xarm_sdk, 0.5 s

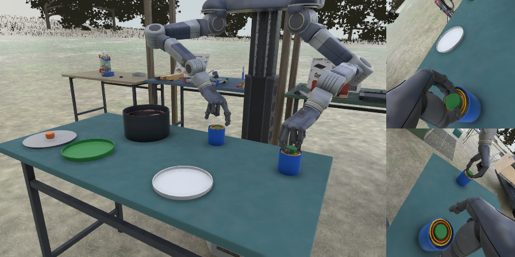R 396 -22 108, 0 0 -100, 23 97 0, 96, tips 15 -10 123, 24 100 126, 6 104 125, -10 40 66, -21 39 60. L 498 300 88, 0 0 -100, -81 58 0, 29, tips 15 -24 124, 24 -67 125, 6 -68 125, -10 -43 56, -22 -42 51. Base. Camera 1354 437 426, -81 -49 -32, -52 86 0
right.set_servo_cartesian([395.8, -22.4, 107.8, -179.8, -0.2, 166.7])
right.set_gripper_position(850)
right.move_thumb(15.2, -10.4, 123.5)
right.move_index(23.7, 99.7, 126.2)
right.move_middle(6.4, 103.9, 125.2)
right.move_ring(-9.8, 40.0, 65.9)
right.move_little(-21.4, 38.7, 59.7)
left.set_servo_cartesian([498.3, 299.8, 87.9, 179.9, 0.1, -125.7])
left.set_gripper_position(252)
left.move_thumb(15.4, -24.0, 124.0)
left.move_index(24.2, -67.2, 125.0)
left.move_middle(6.2, -67.7, 125.3)
left.move_ring(-9.7, -43.2, 55.7)
left.move_little(-22.0, -41.6, 51.1)
base.move(0.0, 0.0, 0.0)

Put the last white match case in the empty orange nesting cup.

right.set_servo_cartesian([396.0, -23.8, 86.1, -180.2, 0.2, 166.7])
right.set_gripper_position(658)
right.move_thumb(15.2, 4.6, 124.5)
right.move_index(23.7, 92.7, 125.2)
right.move_middle(6.4, 91.6, 125.2)
right.move_ring(-9.9, 40.1, 65.7)
right.move_little(-21.2, 38.6, 59.7)
left.set_servo_cartesian([498.4, 300.6, 87.1, 179.9, 0.0, -126.2])
left.set_gripper_position(131)
left.move_thumb(15.4, -25.4, 123.5)
left.move_index(24.2, -66.8, 124.5)
left.move_middle(6.2, -67.2, 124.8)
left.move_ring(-9.8, -43.5, 55.6)
left.move_little(-21.6, -41.6, 51.1)
base.move(0.0, 0.1, 0.0)
